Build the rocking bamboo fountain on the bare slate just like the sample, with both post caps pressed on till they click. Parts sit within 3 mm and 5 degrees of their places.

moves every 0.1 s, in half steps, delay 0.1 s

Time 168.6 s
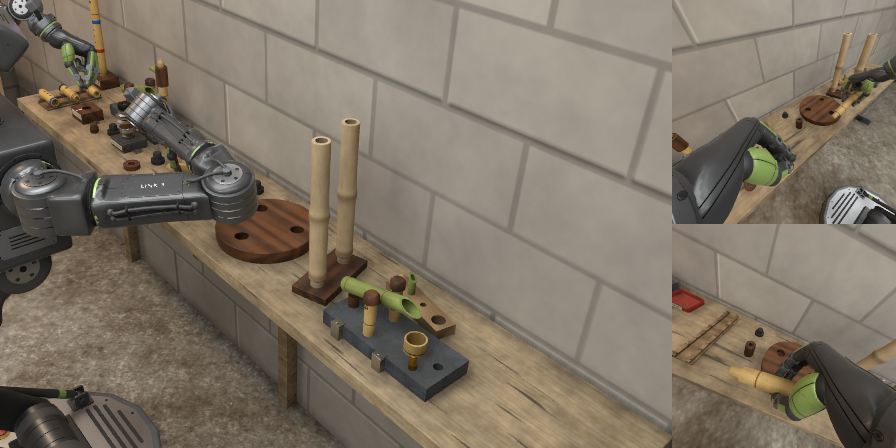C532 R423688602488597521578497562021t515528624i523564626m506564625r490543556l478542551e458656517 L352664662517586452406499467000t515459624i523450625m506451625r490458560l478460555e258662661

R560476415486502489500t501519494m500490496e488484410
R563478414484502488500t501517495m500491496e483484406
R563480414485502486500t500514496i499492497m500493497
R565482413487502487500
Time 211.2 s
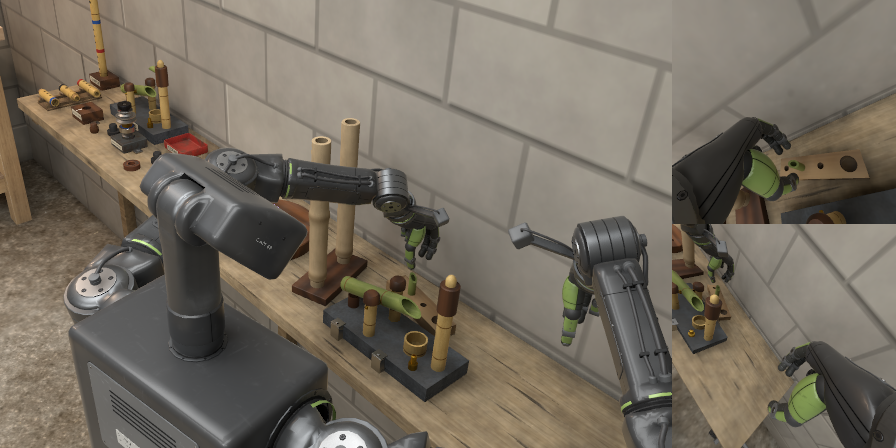C532 R589664446499600498543503590046t515516624i524577625m506577625r490540566l478539560e582648356 L548709550500600499437500422036t515479624i524427625m506427625r490460566l479461559e457648516

L495548525502496501500
L496534507
L498518499
L498504499
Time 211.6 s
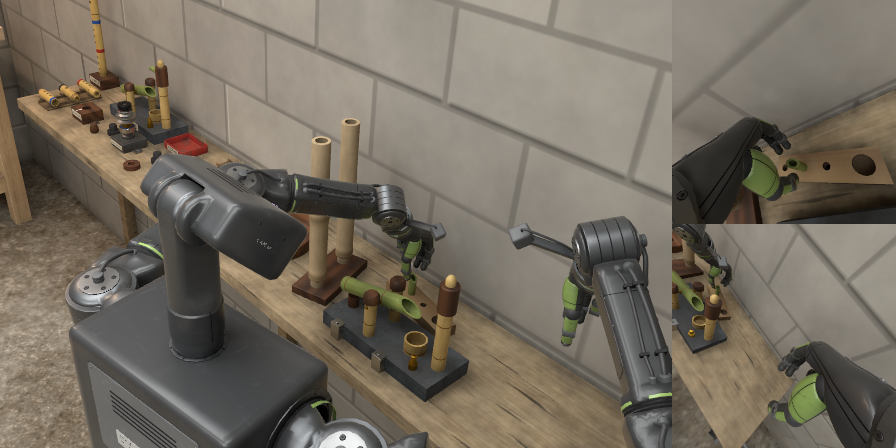C532 R589664446499600498543503590046t515516624i524577625m506577625r490540566l478539560e582648356 L548720554499600500439499420036t515479624i524427625m506427625r490460566l479461559e460655515

hold
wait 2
L497512501501502498500t500496500i500505500m500504500
L497526501501504498500
L496536500t500496500i500505500m500504500
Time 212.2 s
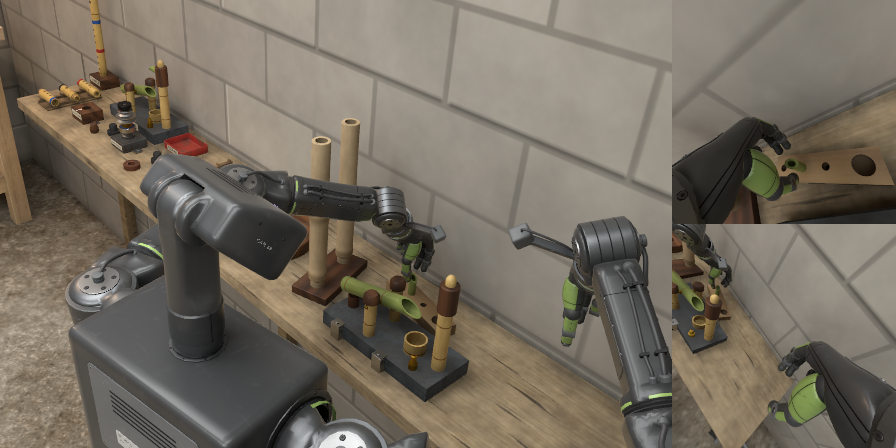C532 R589664446499600498543503590046t515516624i524577625m506577625r490540566l478539560e582648356 L548721554500600500439500421035t515478624i524428625m506428625r490460566l479461559e460656515

L497532501501502498500t500497500i500505500m500504500
L498524499t500497500i500505500m500504500
L497514498t500497500i500505500m500504500
Lt500497500i500505500m500505500
